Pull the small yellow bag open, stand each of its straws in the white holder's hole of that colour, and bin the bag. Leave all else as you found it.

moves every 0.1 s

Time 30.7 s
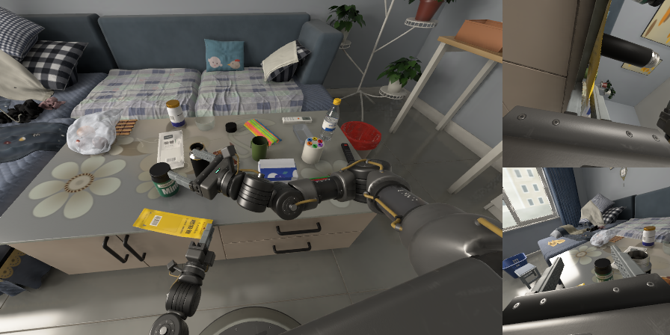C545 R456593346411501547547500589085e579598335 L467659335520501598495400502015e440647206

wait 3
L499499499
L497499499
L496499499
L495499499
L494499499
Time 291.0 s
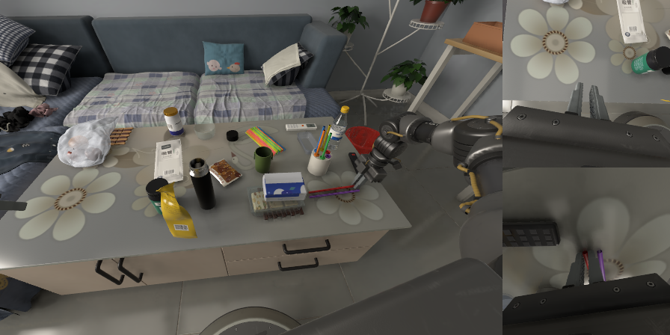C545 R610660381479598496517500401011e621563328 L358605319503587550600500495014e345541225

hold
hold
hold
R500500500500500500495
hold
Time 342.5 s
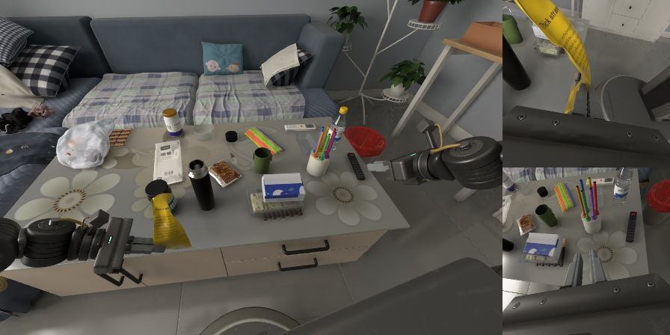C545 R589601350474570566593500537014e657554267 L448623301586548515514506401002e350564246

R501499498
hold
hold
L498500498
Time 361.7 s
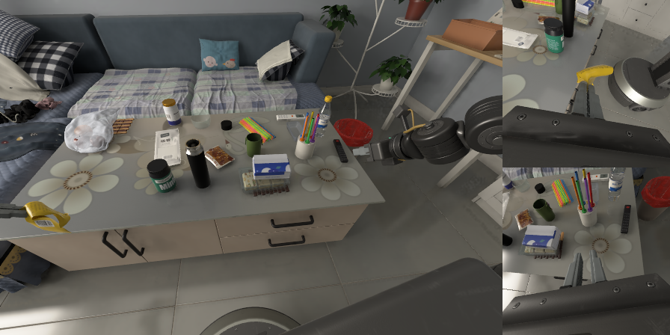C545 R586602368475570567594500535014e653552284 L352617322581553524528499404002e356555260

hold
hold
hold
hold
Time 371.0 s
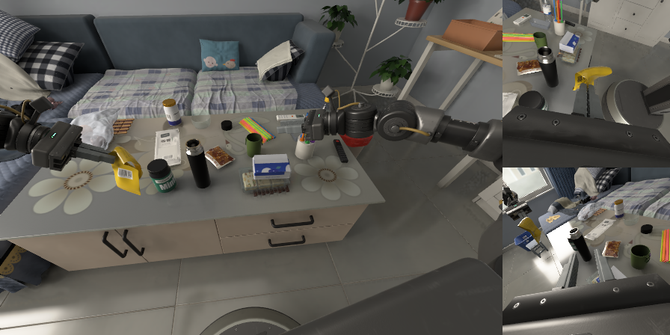C545 R523587379409529529534511593030e634558317 L418584342583554515518500402002e358538263

R471496483503491505500 L538482511500502499500
R471498483502491505500 L537482511500502499500
R470497483502491505500 L538481511
R471498483503491505500e486504513 L537481511501501500500
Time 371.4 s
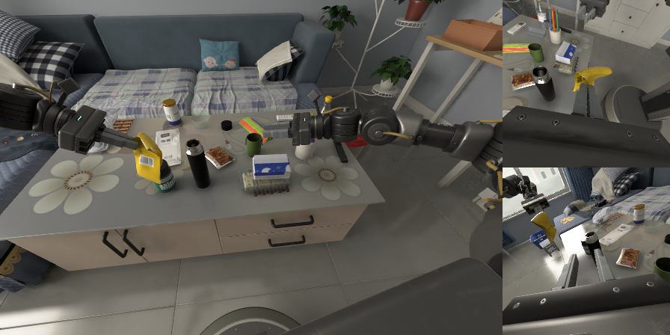C545 R510586372404522518521510597030e628561322 L434577347584553513515500401002e364536270

R472498482503491505500 L537481511501502500500
R471497483503491505500 L537481511
R471497483503492505500 L535484510500502500500
R471497483503491505500 L523489507
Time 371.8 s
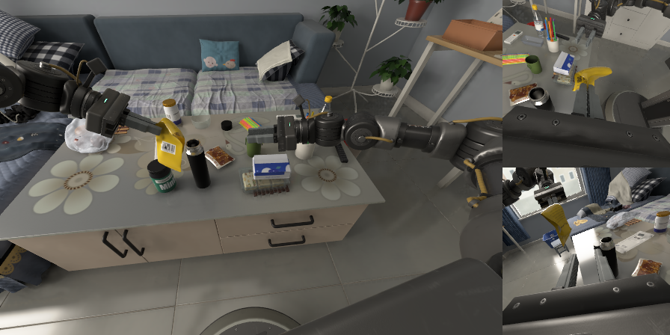C545 R499585365401514507508507599030e622564328 L449569351584553511513500401002e371533278

R472497482503491505500
R472498483503491505500
R472498483503491505500
R472498483502491504500
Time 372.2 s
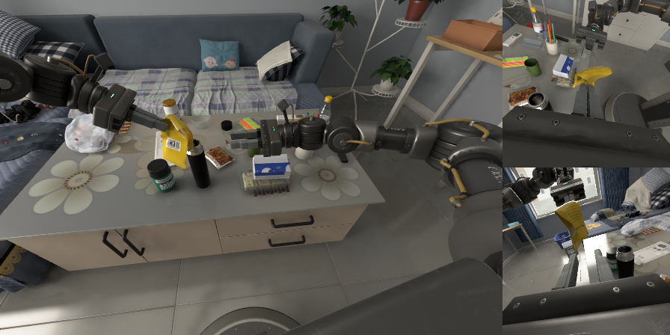C545 R487584358400507494495502600030e613568333 L451568352584553511512500401002e372532279

R474498484502492504500
R483498489502495503500
hold
R500499500
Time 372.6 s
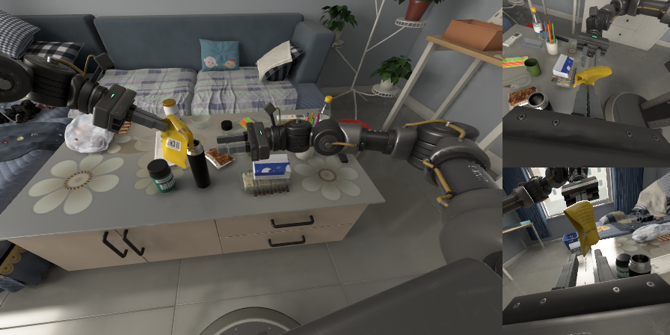C545 R480584354401504487487500599030e607570336 L451568352584553511512500401002e372532279

hold
hold
hold
hold
hold
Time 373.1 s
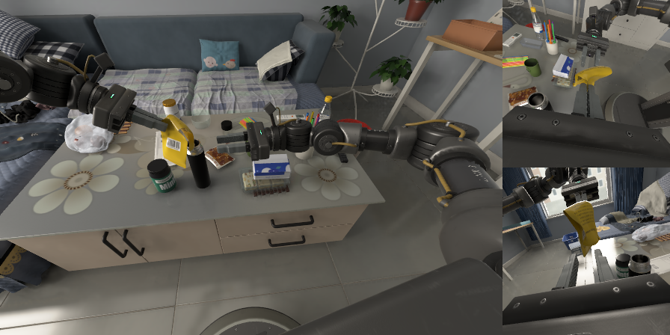C545 R480584354401504487487500599030e607570336 L451568352584553511512500401002e372532279

hold
hold
hold
hold
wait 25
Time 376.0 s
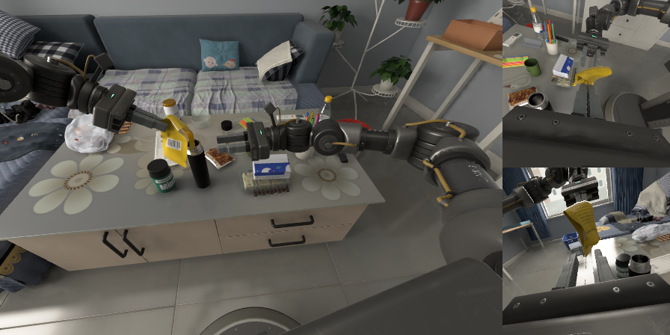C545 R480584354401504487487500599030e607570336 L451568352584553511512500401002e372532279

hold
hold
hold
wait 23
R516501502500500500484 L493500499500495500500
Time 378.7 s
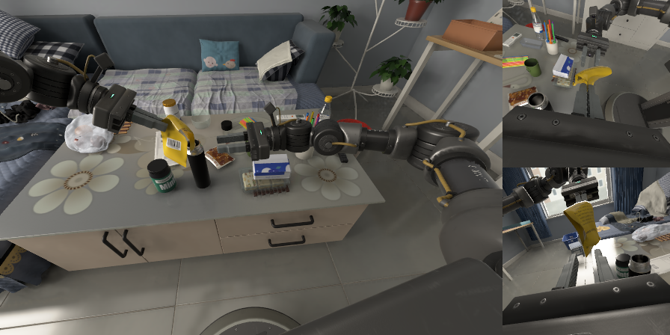C545 R480584354401504487487500599030e607570336 L451568352584553511513500401002e372532279

R530503504500501500500 L485499498500490500500
R528509505499509499500e527498484 L481499497500488500500
R515516504499516498500 L481498497500488500500
R506524504499521497500 L481500498500488500500
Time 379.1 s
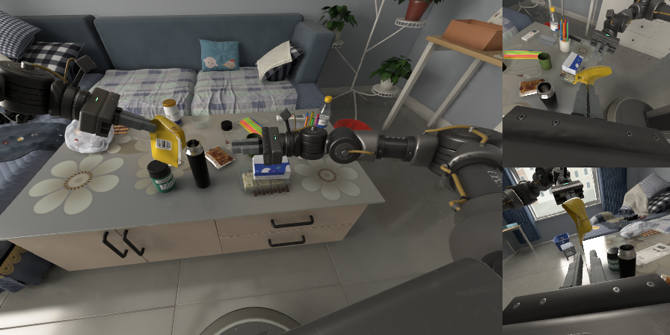C545 R489588356400505502502501600014e616570331 L443568351581553525529500404002e366534272

R503527504499522497500 L480500498500487500500
R501527503499523497500 L481499498500488500500
R502527504499523497500 L481499498500488500500
R502527504499523497500 L481499498500488500500
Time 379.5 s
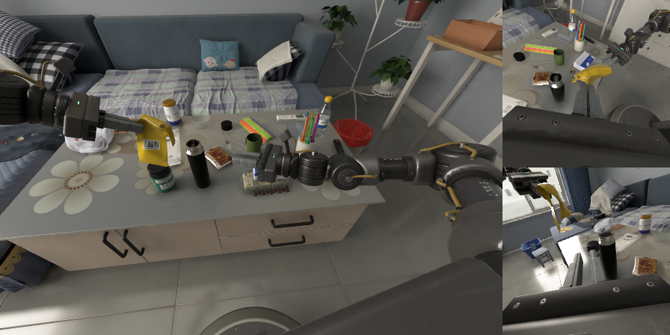C545 R490600357406510533534501594014e617578327 L436568350575553539546500411002e360536264

R503527504498523497500 L480500497500487500500
R503527503498523497500 L480500497500487500500
R503526503499523497500e478542493 L481500498500488500500
R504527503499523497500e472549489 L481499498500488500500
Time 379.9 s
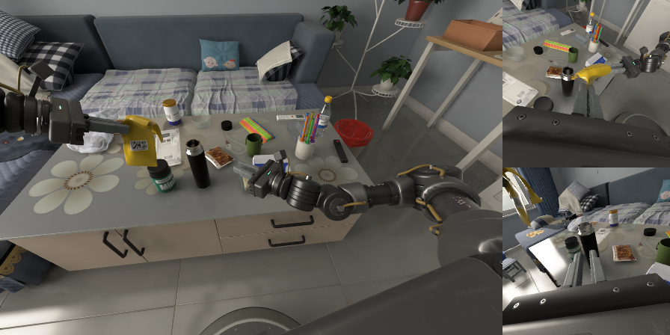C545 R492611359422515561562501579014e611593325 L428568349567553552561500421002e355537256

R504527502499522497500 L481499498500489500500
R503518501499514497500 L488499498500493500500
hold
R501500502500502500500 L500500500
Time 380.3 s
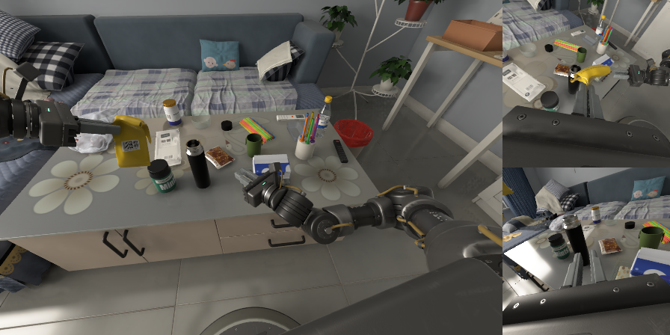C545 R493617359433518572573500568014e603607320 L423568349563553557567500426002e353538252

L500500500500500500500
hold
hold
hold
hold
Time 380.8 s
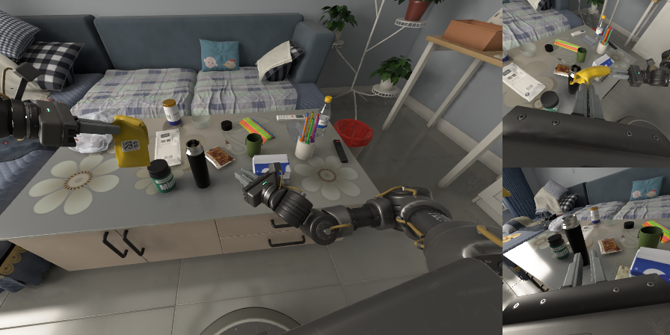C545 R493617359434518573574500567014e602608320 L423568349563553557567500426002e353538252

hold
Re501506494
Re503516484
R500500499e503524476
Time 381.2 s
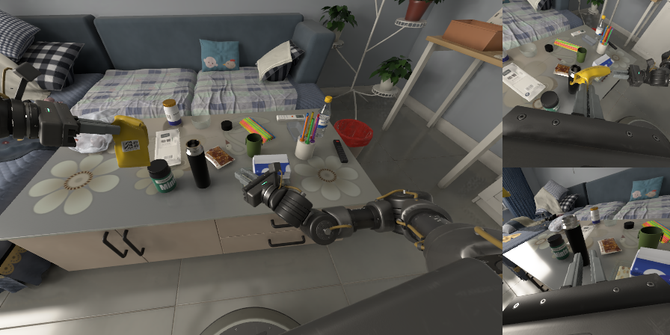C545 R493617359434518573574500567014e603611317 L423568349563553557567500426002e353538252

Re501527472
Re499527470
Re496527469
Re493528468
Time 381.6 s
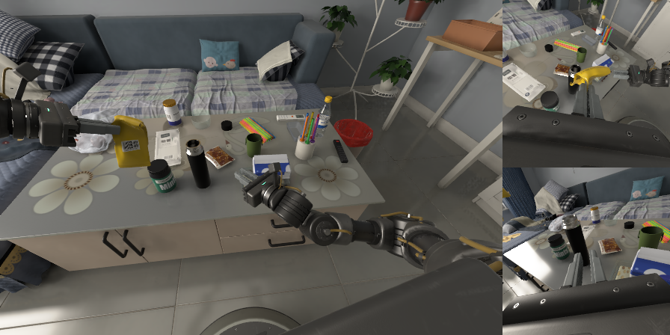C545 R492617359434518573574500567014e602622305 L423568349563553557567500426002e353538252

Re490527468
Re486526467
R500499500e483525466
Re479524466
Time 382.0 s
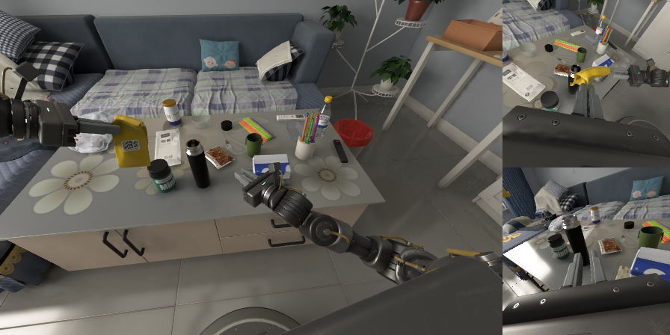C545 R493617359434518573574500567014e597632292 L423568349563553557567500426002e353538252

Re475524466
Re471522466
R500500500501500500500e468520467
Re464517468
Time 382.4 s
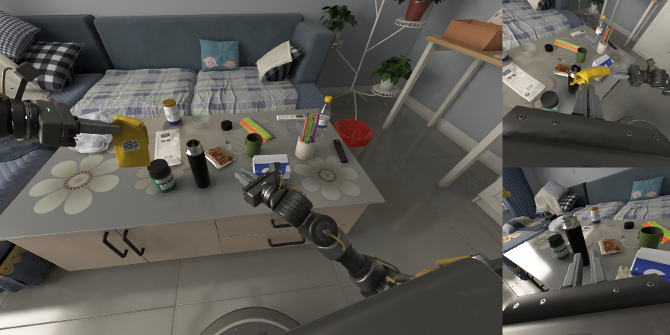C545 R493617359434518573574500567014e585641278 L423568349563553557567500426002e353538252

Re461515470
R500499500e457512472
Re455508475
Re463504482
